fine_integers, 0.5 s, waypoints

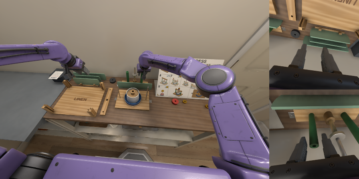R 687 -10 122, 42 7 -91, -18 98 0, 40. L 554 370 224, 42 0 -91, 0 100 0, 40. Base. Camera 126 6 604, 63 5 -78, 8 -100 0
68699,-1045,12221,-2423,26961,525,3998,55400,36968,22378,-10,27059,-3,4002,0,0,0

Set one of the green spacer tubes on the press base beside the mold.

68592,-1128,13967,-2404,26974,506,1298,55415,36953,22380,-10,27060,-3,4002,13,1,3
